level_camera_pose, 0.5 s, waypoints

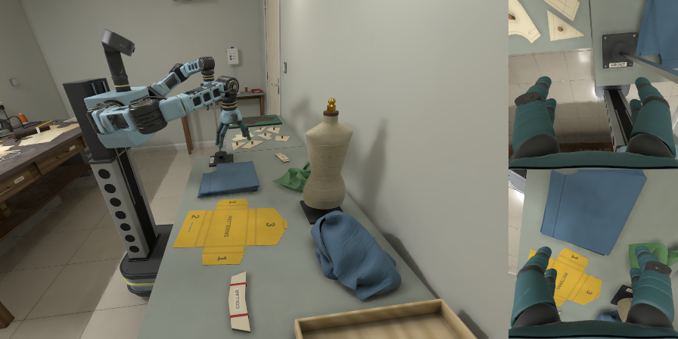R -109 325 932, -1 100 9, 87 -3 49, 112, tips 19 -66 131, 19 66 131, -19 66 131, -19 -66 131. L -258 258 1358, 0 100 0, 2 0 -100, 112, tips 19 66 131, 19 -66 131, -19 -66 131, -19 66 131. Base. Camera 564, -3 45 89, 100 6 0
R473581483499600509587497549112t500500500i500500500m500500500r500500500 L435565589500600500502500400112t500500500i500500500m500500500r500500500 B500500500

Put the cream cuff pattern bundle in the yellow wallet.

R474607453500600501586501449112 L435564589500600500502500400112
